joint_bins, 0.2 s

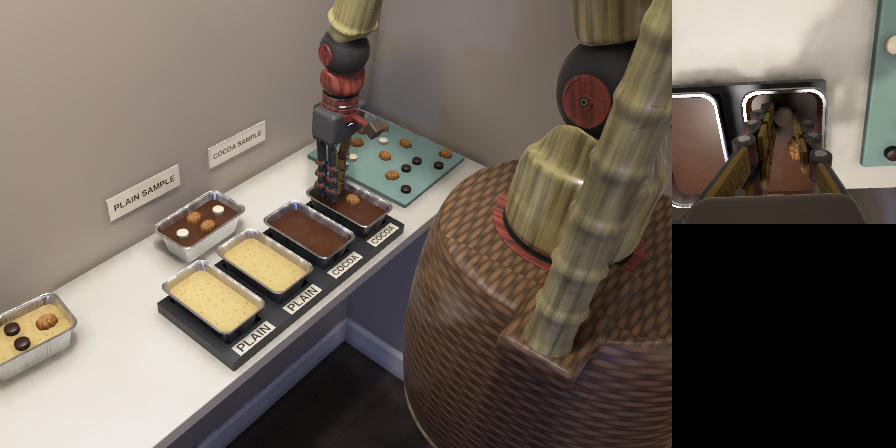R joints 15 24 48 92 0 16 -15, 490 -122 66, 0 0 -100, -1 -100 0, 21. Torso joints 426. Base. Camera -101 669 796, 45 -62 -64, -77 -63 7

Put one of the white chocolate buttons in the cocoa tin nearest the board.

128 129 128 127 128 129 128 51 128 128 128 128
